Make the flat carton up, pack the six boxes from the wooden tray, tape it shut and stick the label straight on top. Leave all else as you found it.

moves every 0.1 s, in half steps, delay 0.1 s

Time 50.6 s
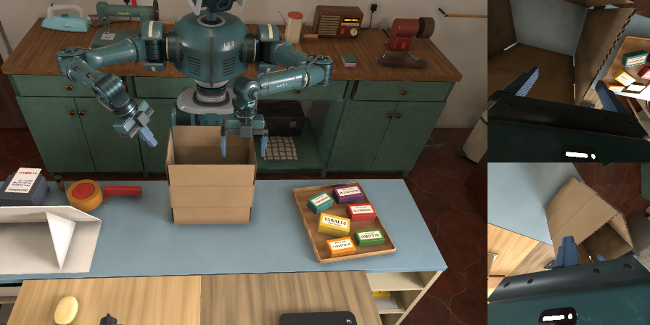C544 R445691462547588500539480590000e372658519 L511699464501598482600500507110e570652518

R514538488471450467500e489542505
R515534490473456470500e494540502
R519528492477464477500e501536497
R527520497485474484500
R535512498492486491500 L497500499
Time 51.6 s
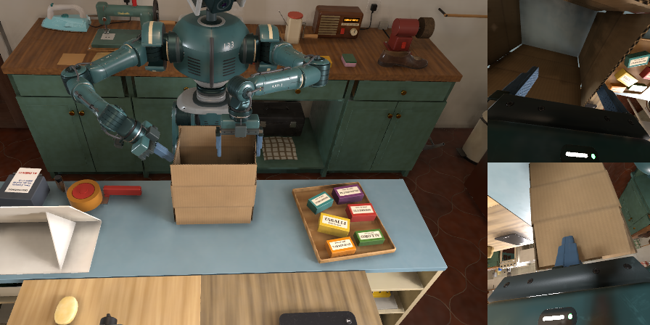C544 R459702461570571505494499600000e374672517 L506699464502598483600500507110e567652517

R528530503 L457506497
R523534502 L455510497
R516534502 L455518497e466500489
R511536502 L456524495
R504536502e503506498 L461530495
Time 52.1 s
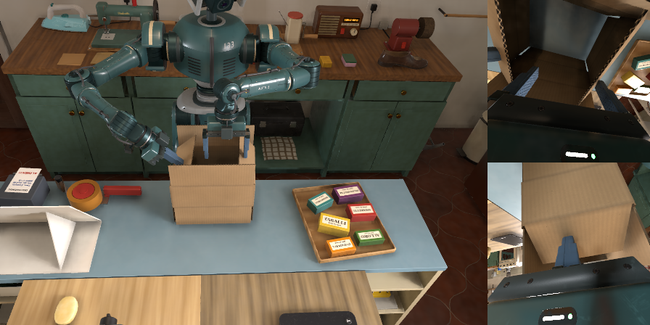C544 R465707461571571504494500600000e376675515 L497701463502598483600499507110e559653514

R502538503e503508498 L465536497
R500532500e503506498 L469542497
R498528501 L474544498
R497526499 L479546497
R493518500 L486542497
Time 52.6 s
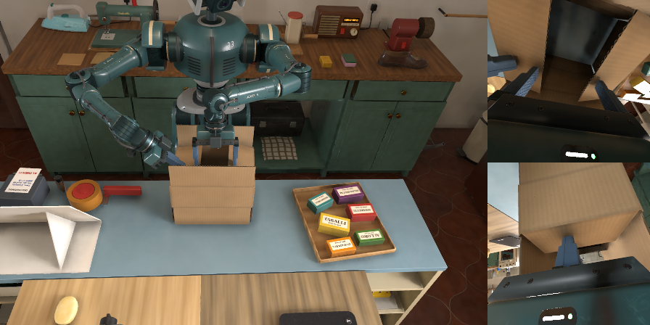C544 R466711461571570504494500600000e377676515 L489711462502598482600499507110e552657511

R487512499 L491532497
R474492498501500502540 L496520498
R460468498
R450448497
R445444500 L500506500
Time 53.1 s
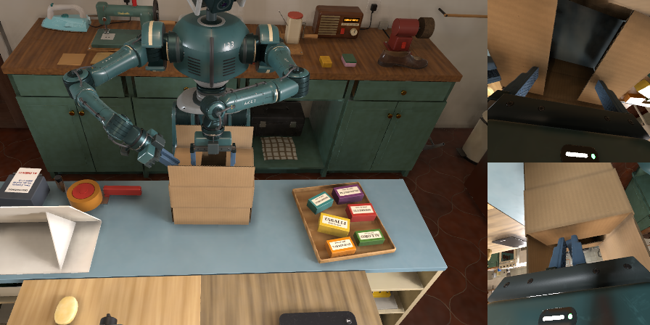C544 R460708461570571505494499600016e375676517 L488715462501598483600500507110e552659510

R451446516499500496500
R461456538501500487500
R475466564500500478500e445504558
R488476583500500471500e437506575
R495480590499500469500
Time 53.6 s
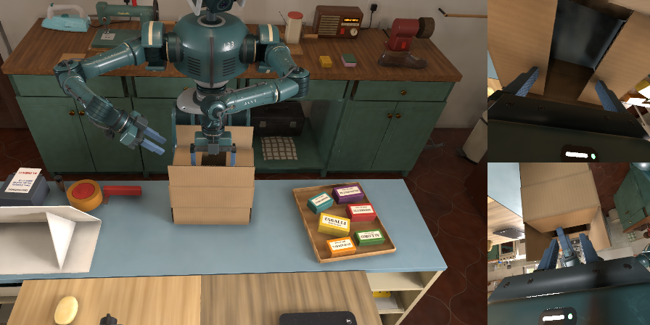C544 R450696473579561504494500600040e361674530 L488715462501598482600500507110e552660510

R498484588500500471500
R510492573501498476500
R528504549501498483500
R541516526
R548524511501500497500
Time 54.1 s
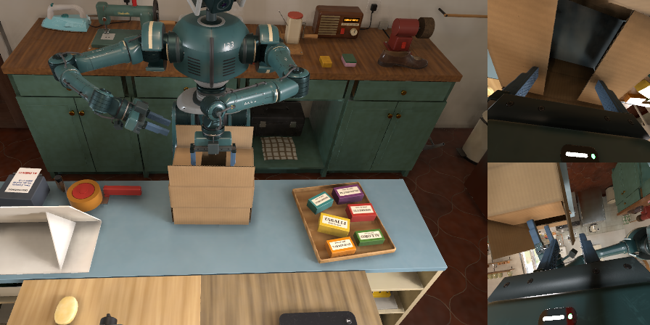C544 R454695489589545505494502600040e354676542 L488715462501598482600500507110e552660511

R548526504
R542522501
R531516499500500500460
R519510499
R509506499
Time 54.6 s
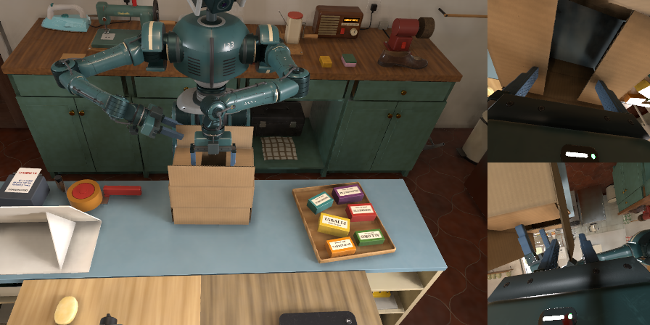C544 R463700490589545505494501600029e357679537 L488715462501598483600500507110e552660510

hold
hold
R500500500
hold
hold
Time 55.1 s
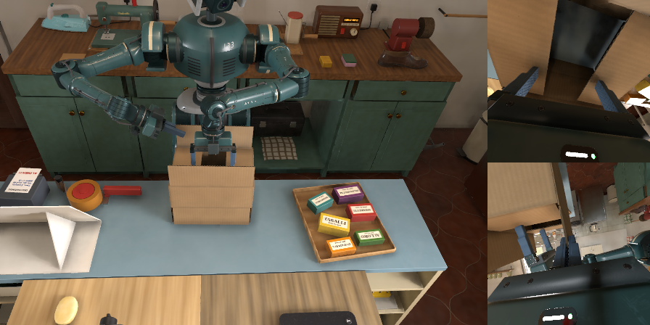C544 R464700490589545504495502600003e357679536 L488715462501598483600500507110e552660510

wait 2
R502500499506498498500
R506500494512500499500
R509502489522500500500e513498480
R511502483529502500500e521494470
R510504479536502500500
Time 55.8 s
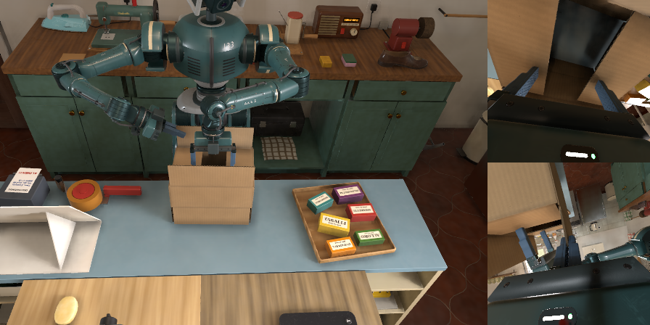C544 R464700488589545508495491599003e359679533 L488715462501598482600500507110e552659510

R509506477539502501500
R507508478542502501500
R506510479542502501500 L498506501
R506512479543500500500
R506512479543500500500 L498502501
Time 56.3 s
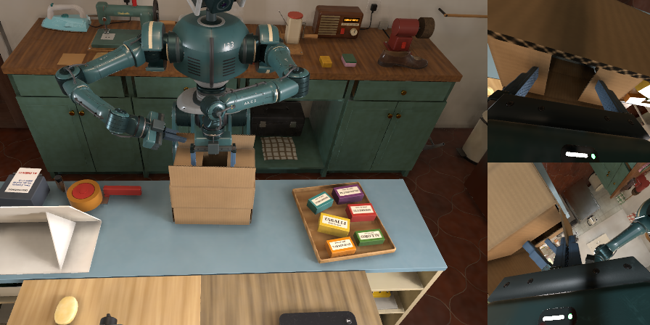C544 R465701483589541522497458590003e366681525 L488715462501598482600500507110e552660511

R504514481543502500500 L498488501
R505516482542502501500e531532477 L500468500
R502516484542500501500e531540482 L500438500
R500518486539500501500e529538486 L500418500
R501514490532502501500e523526487 L500408500
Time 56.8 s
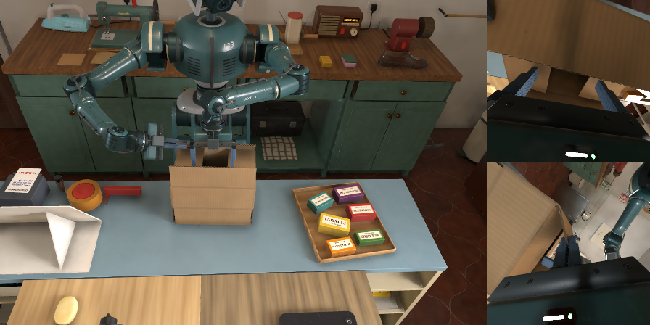C544 R466704479588532534497431572003e372686521 L488708462501598483600500507110e551656511

R500512493522502500500e514522496 L503412501501496502500
Re508514497 L502428499506484506500
R501506497506500501500 L502450496512470511500
L502474492517454518500
L503492491521440524500
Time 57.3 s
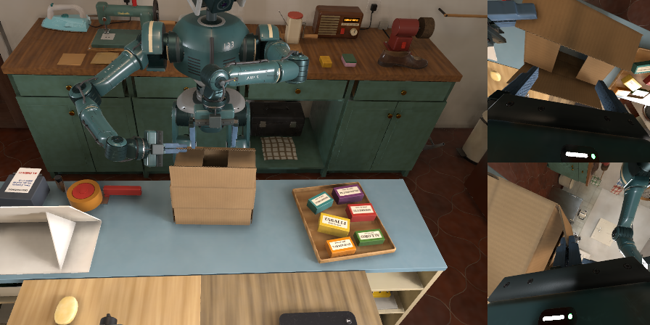C544 R466705478588527539498420560003e375690519 L488687462498599488597505522110e548648512

L505500489522434526500e508512497
L504500488522434526500e511510498
L503500486522434526500e512512497
L501500487525434527500e515516497
L503500486524434525500e522516500
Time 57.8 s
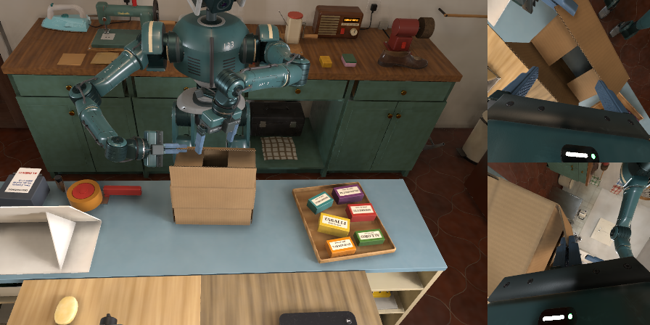C544 R466705478588527539498420560003e375690519 L489687459480598500570514570110e550650512

L502498484522434526500e531518503
L502498484522434526500e534518504
L503502483521436524500e538518506
L502510484519448521500
L502522489514462517500
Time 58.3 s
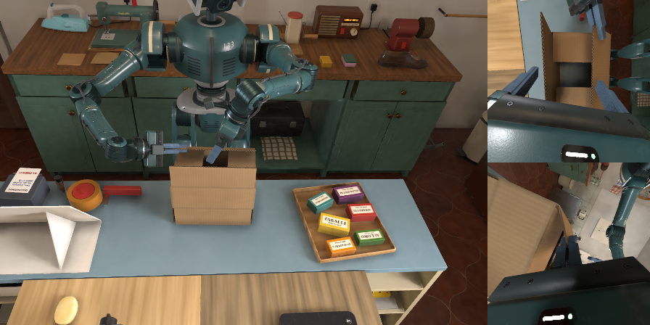C544 R466706478588527539498420560003e375690519 L489687455455589500510505599110e559656513

L499538496508478509500
L500546500502490503500
L498542508
L501530519
L500516529
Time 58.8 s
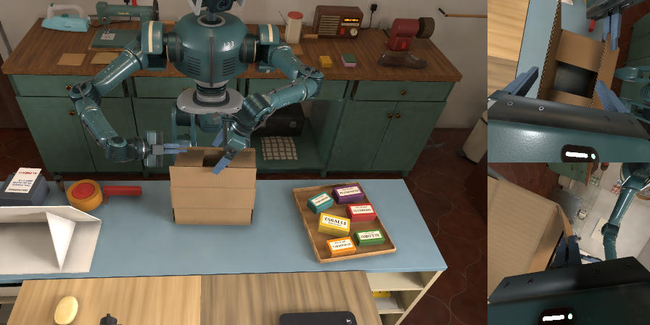C544 R466706478588527539498420560003e375690519 L489695455450586497495500600110e564661514

L500508533
L498506533
L498508533
L495512532
L494514530e514500507
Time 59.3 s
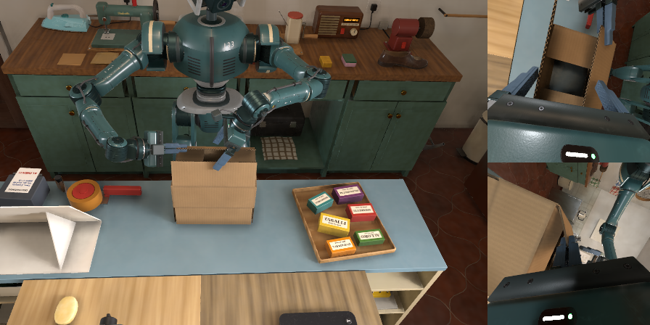C544 R466706478588527540497420560003e376690519 L489698462450587496494502600110e570663516

L493518526
L494518521
L496520515
L497522509504504499484
L496522505
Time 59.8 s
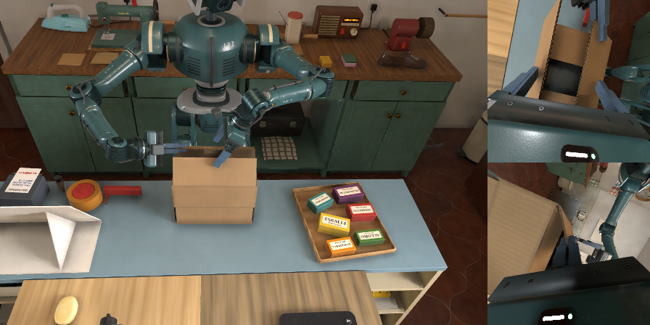C544 R466706478587527540497420559003e376690519 L489700467450586495494502600110e573663518

L498520504506502498474
L498516504
hold
hold
hold
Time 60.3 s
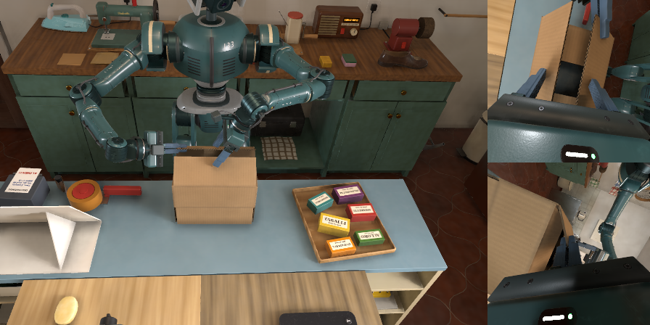C544 R466706478587527541497419559003e376690519 L489703467450587496495502600084e573664518

hold
L499506506
R501502494500504500523 L502506506503500501503
L505506504503498501500
L508506504503496501500
R498502497 L508506502503498498496
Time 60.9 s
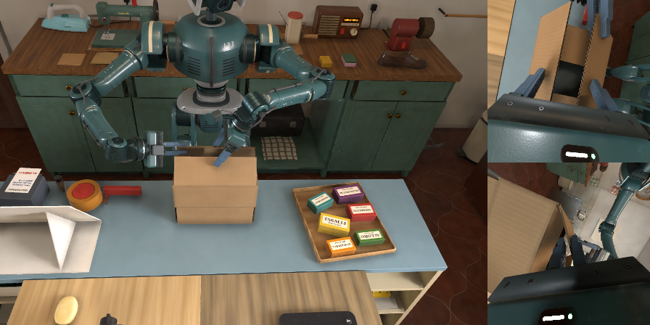C544 R466706478588527540498419559022e376690519 L490702468449586495493501600088e574664518

R492500498e497510507
R477500498e493516512 L502508499502500499500
R462500497
R447500497
R440498497 L500510500
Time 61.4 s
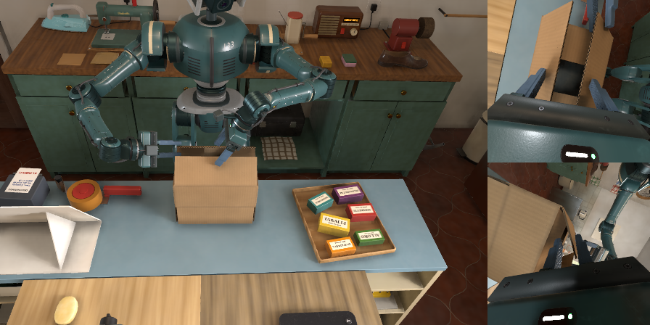C544 R460706477588527539498420559026e374692521 L490702468449586496493501600085e575664519

R439492495 L500512500
R442482495 L500516500
R447470497 L500522500
R449466495498500501500 L502528499503500498490
R449474495494496509500 L502534499503500498490
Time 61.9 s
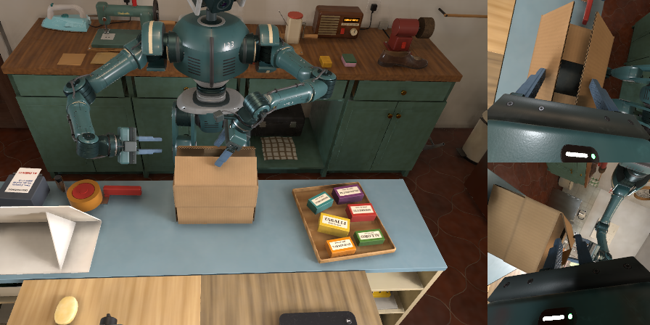C544 R444700476588527539498420560026e368689525 L490704468449586495492501600084e575665519

R448492498491490518529e493468497 L500536500502500499480
R447522499483482533500 L500536500
R445548500475476545500 L500538500501500497486
R442562500470472553500 L502536499
R441564498468470557500 L502534499
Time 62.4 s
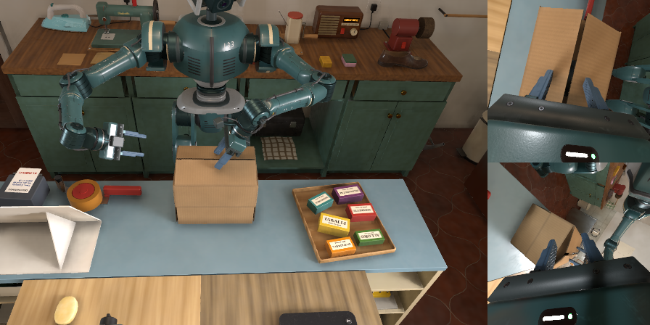C544 R429707476568559544511434574055e368682523 L490710468449586495492501600058e575668519

R440564497468470560500 L502534499503502498500
R439564495469470559500 L502532499
R436562494468472557500e494480502 L501526502
R435560493468472557500 L501522502
R435558493467470558500 L502518499501500497503
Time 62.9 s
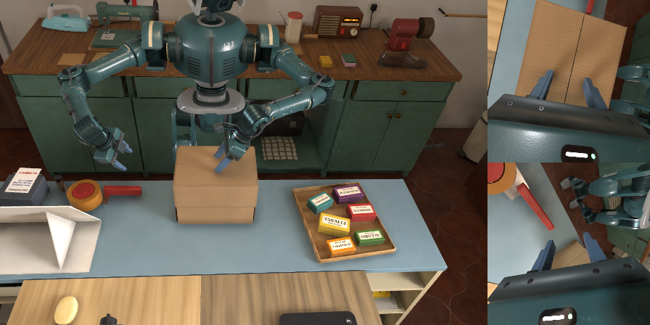C544 R413723475516594531515466593055e367677523 L490713468449586496493501600058e575670519

R436556490468470557500 L502518499501500497503
R437552489470472556500
R445546489472474552500
R458534492478480539500
R472522494486488526500
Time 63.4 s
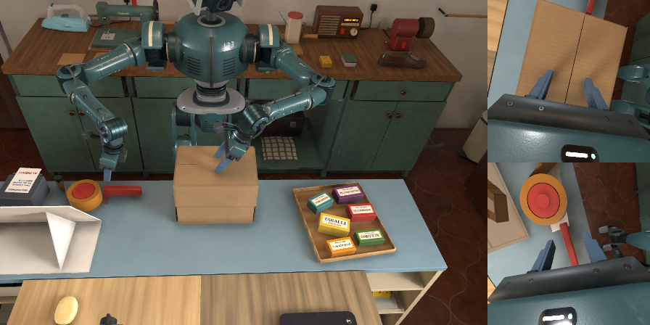C544 R399735473470595506501494600055e365677525 L490713468449586495492501600060e575670519

R486512497493494514500 L501516502501500497503
R496504498 L501516502501500497503
L500516500501500497496
R499500498
hold
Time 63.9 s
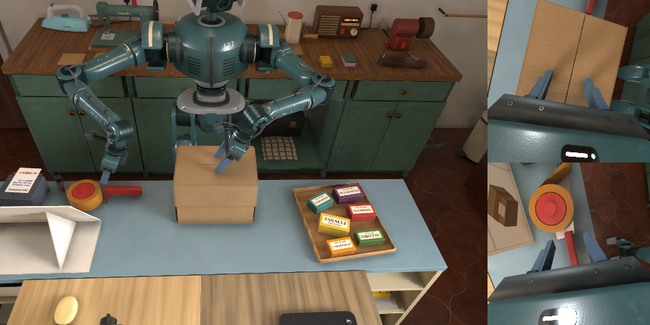C544 R396737472461592499497499600055e365678526 L490713468449586495492501600058e575670519

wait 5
R501502497
hold
hold
hold
R501512497
R501524497 L502516499
R501544497
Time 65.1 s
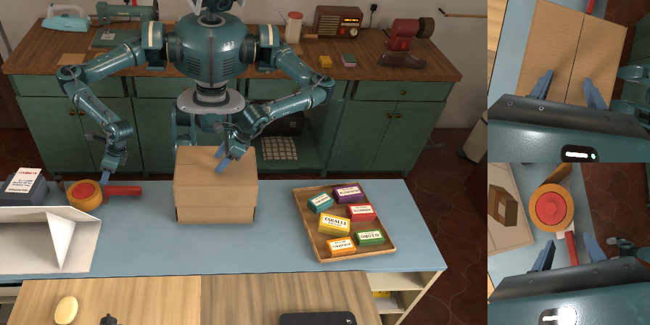C544 R396738472462592499497499600055e365678526 L490713468449586495492501600058e575670519

R502558496e507516496
R503564498e508518494
R503560498e510518493
R501554497
R499546498500500500460
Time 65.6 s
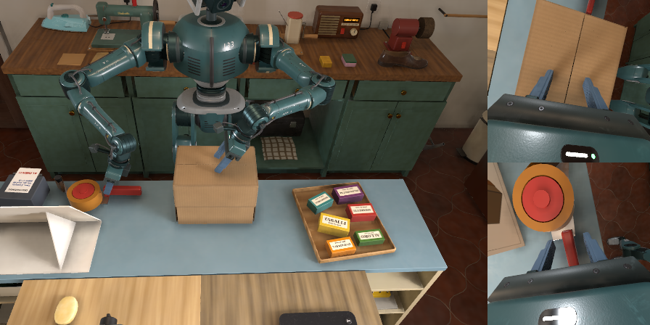C544 R397752472461592500497499600055e367683525 L490713468449586495492501600058e575670519

R499534498500500500460
R500524500500500500460
R502512499500500500460
hold
hold
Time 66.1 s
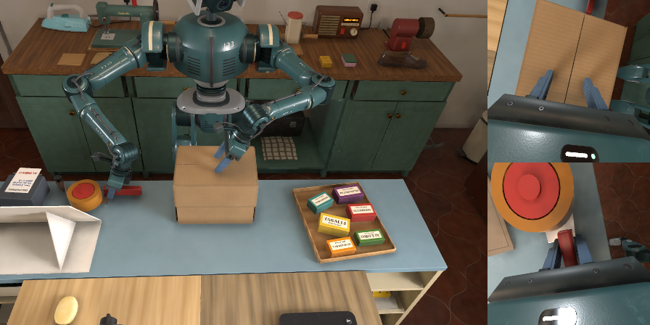C544 R397760472461592500497499600023e369686524 L490713468449586495492501600058e575670519

R499502498
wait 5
R502494499
R504484499
R506464498498504497500
R508446497495506496500
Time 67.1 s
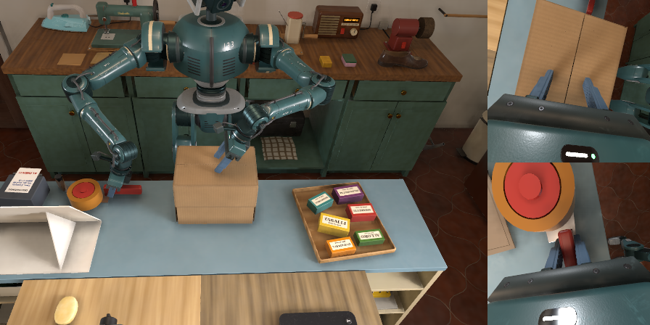C544 R397758472463593500498499600022e368686524 L490713468449586495492501600058e576670519

R502426496491514487500
R497418495487524477500
R490410492483532471500
R488410493483534468500
R484408491482534466500
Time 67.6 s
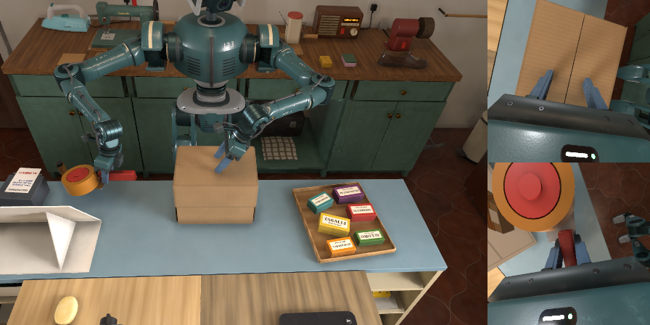C544 R397736471485599495521508597022e359678533 L490713468449586495492501600058e575670519

R482410491481534467500
R476412489481534467500
R472414490482536466500
R469420489482536466500
R468426488481534467500
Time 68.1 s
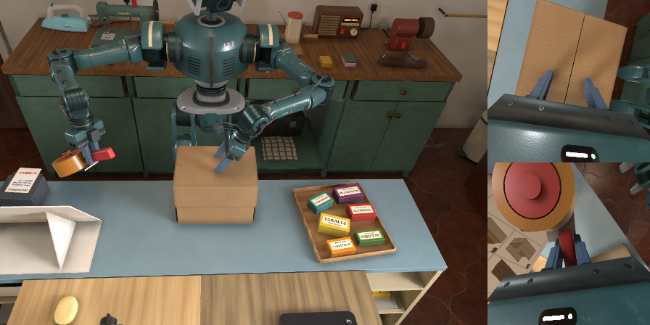C544 R390713468514597479555510583022e351673547 L490713468449586495492501600058e575670519

R470438487481534467500
R468448488482536466500
R468458488482536466500
R466462489481534464500
R466468489482534466500
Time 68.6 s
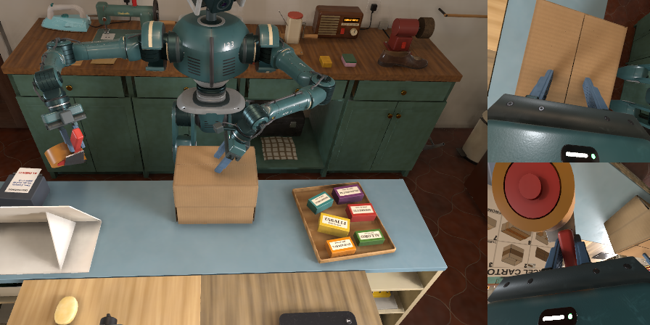C544 R382700465534583456580500560022e346670561 L490713468449586495492501600058e575670519

R465472487482536466500
R465478487482536466500
R465482490482534466500
R463482491482534466500
R462480489481536464500
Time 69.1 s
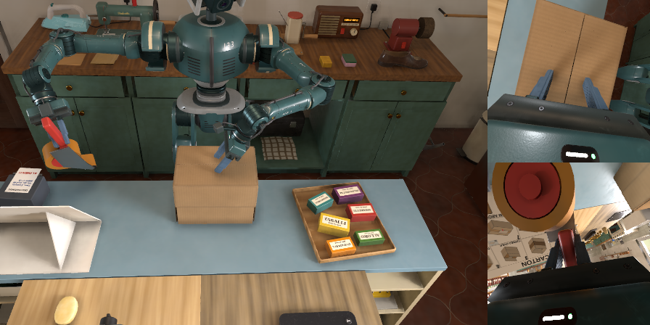C544 R374695462540564434591481537022e345668572 L490713468449586495492501600058e575670519

R462476489483536463500e498500537
R462472489484534465500
R462468489482534466500
R463474491483532468500
R472480494486524476500
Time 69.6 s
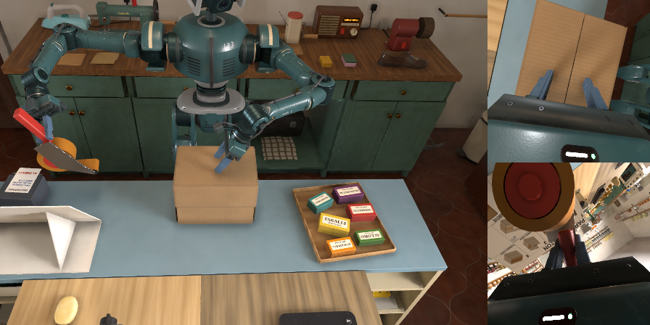C544 R364688459532539414588455513022e345667582 L490713468449586495492501600058e575670519

R481486496493516486500
R491492497497508492500
hold
R502498499
hold
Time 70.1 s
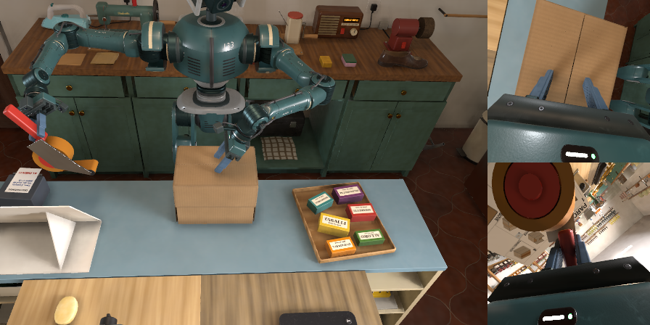C544 R360686459527532409584447506022e345667584 L490713468449586495492501600058e575670519

hold
hold
R500498500499500498500 L500516500
L498516501 B500501500
L496516501 B500502500
L493516500e492498496 B500504500
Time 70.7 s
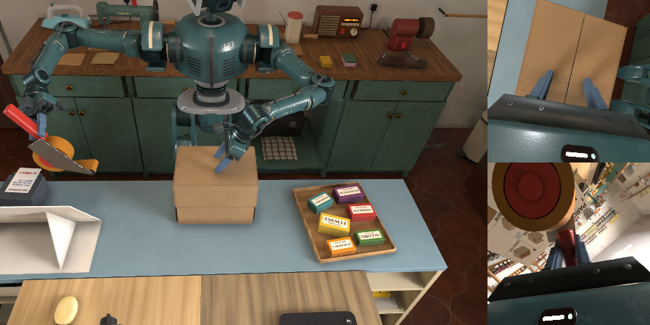C544 R360686459527532409584446506022e345667584 L490713468449586495492501600058e576670519

L491516501e488498493 B501505500
L488516501e488500493 B501506500
L487516502 B501507500
L484516501 B501508499
L481516501 B501509499
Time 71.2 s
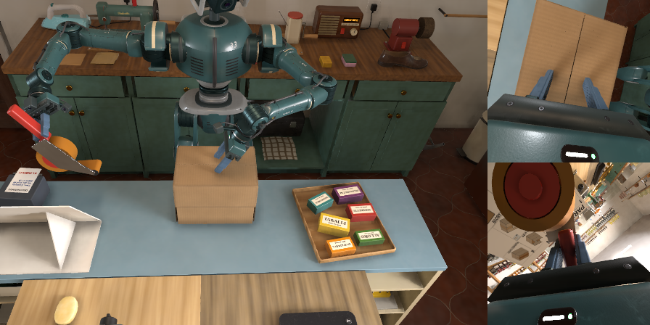C544 R364686459527532409584446506022e349666584 L490713468449586495492501600058e577669517

L478516500 B501510500
L474516500 B501512500
L474516500 B501513500
L472516502 B501513500
L472516502 B502513500
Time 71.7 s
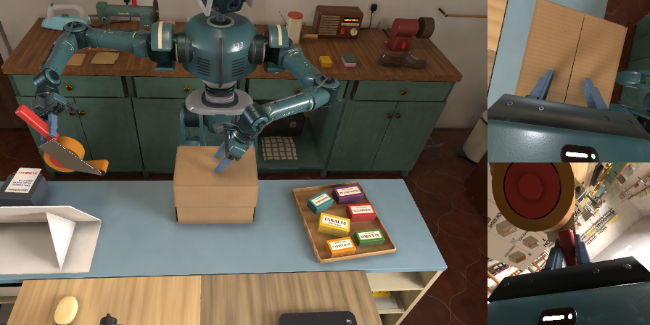C544 R370686459527532409584446506022e355666584 L490713468449586495492501600058e578669515

L469516501 B502514499
L467516500 B502516499
L465516502 B501516500
L465516502 B502516500
L465516502 B502517500
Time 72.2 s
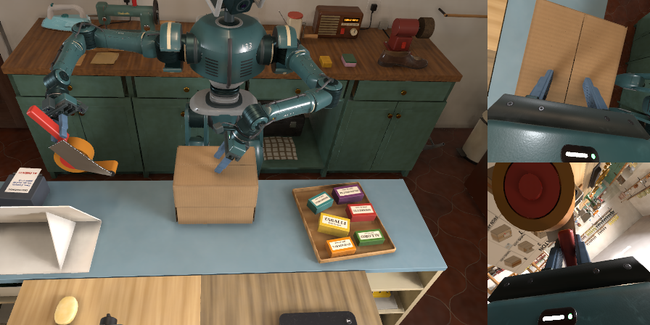C544 R378686458527532409584446506022e363666584 L490713468450586496492501600058e580669512

L462516501502500499500 B502517499
L462516501e467500490 B502518500
L462516501e468498492 B502518500
L462516501 B502518500
L464516500 B501517499
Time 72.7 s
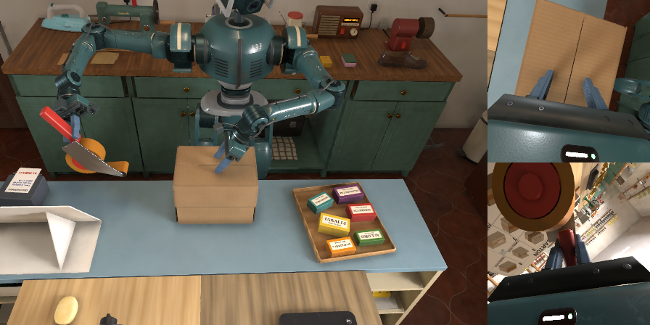C544 R387686458527532409584446506022e372666584 L490713468449586496492500600058e582668509

L462516501 B502517499
R499500498 L463516503 B502517500
L463516503 B502517500
L462516501 B501517500
L465516502 B502516499
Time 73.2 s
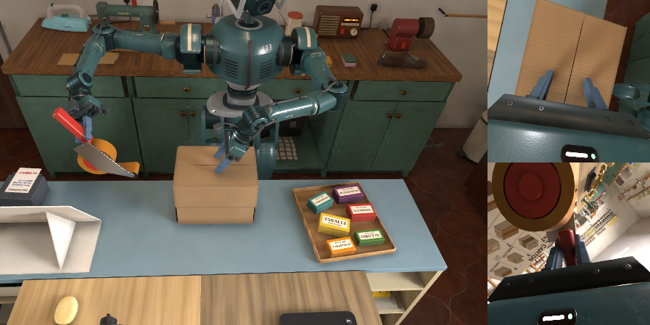C544 R396686458527532409584446506022e381666584 L490713468449586496492500600058e583668507

L465516502 B502515500
L467516500 B502515500
L468516502 B501514500
L469516501 B501514499
L472516502 B501513500
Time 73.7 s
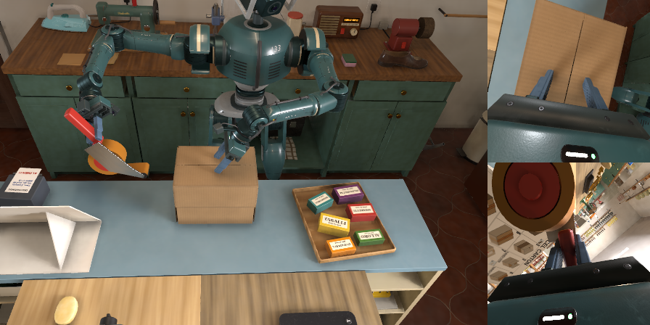C544 R403686458526532409584446506022e388666583 L490713468449586496492500600058e584668506

L472516502 B501512500
L477516501 B501511500
L479516502 B501510499
L479516502e479496502 B501509500
L482516502e478498500 B501507500
